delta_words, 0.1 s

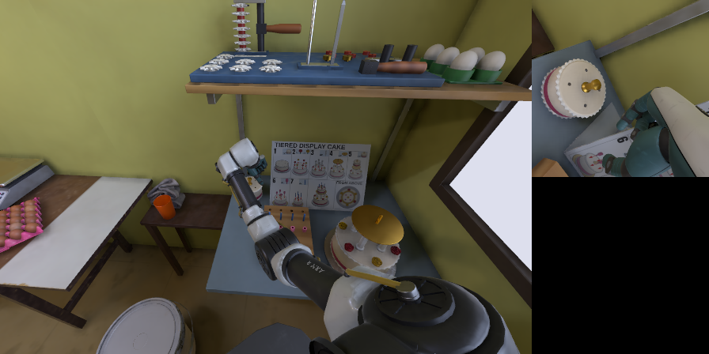R -24 531 613, 38 93 0, -19 8 98, 21, tips 15 21 125, 15 72 125, 7 44 74, -10 40 66, -21 39 60. Base. Head -32 40. Camera 699, 0 65 76, 100 0 0

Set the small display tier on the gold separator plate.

R left 31 down 23 away 46 tipaway 1 ccw 2 tipleft 15 close 1t500500500i500500500m500500500r500500500l500500500 B500500500
